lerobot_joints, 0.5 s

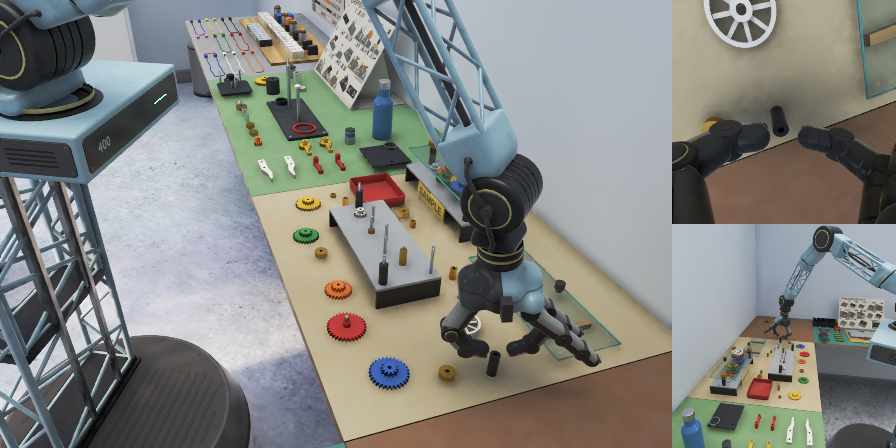R joints 9 56 -5 90 15 26 -29, 810 -154 45, 14 1 -99, 99 9 14, 24, tips 0 -25 157, 30 119 162, 0 23 160, -30 125 157. Torso joints 559. Base. Camera 670 -787 666, -14 83 -54, 99 17 0
{"j1.pos": 8.9, "j2.pos": 56.3, "j3.pos": -5.2, "j4.pos": 90.4, "j5.pos": 14.7, "j6.pos": 26.5, "j7.pos": -29.2, "grip.pos": 16, "thumb_x.pos": 0.0, "thumb_y.pos": -24.8, "thumb_z.pos": 157.4, "index_x.pos": 30.3, "index_y.pos": 118.9, "index_z.pos": 162.1, "middle_x.pos": 0.0, "middle_y.pos": 22.8, "middle_z.pos": 160.2, "ring_x.pos": -30.3, "ring_y.pos": 125.0, "ring_z.pos": 156.6, "t1.pos": 558.6, "forward.pos": 0.0, "left.pos": 0.0, "turn_left.pos": 0.0}

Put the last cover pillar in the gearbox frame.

{"j1.pos": 9.1, "j2.pos": 57.8, "j3.pos": -4.8, "j4.pos": 89.9, "j5.pos": 14.8, "j6.pos": 25.4, "j7.pos": -29.4, "grip.pos": 8, "thumb_x.pos": 0.0, "thumb_y.pos": -18.7, "thumb_z.pos": 157.9, "index_x.pos": 30.3, "index_y.pos": 124.4, "index_z.pos": 156.5, "middle_x.pos": 0.0, "middle_y.pos": 15.1, "middle_z.pos": 160.2, "ring_x.pos": -30.3, "ring_y.pos": 125.0, "ring_z.pos": 156.5, "t1.pos": 558.7, "forward.pos": 0.0, "left.pos": 0.0, "turn_left.pos": 0.0}
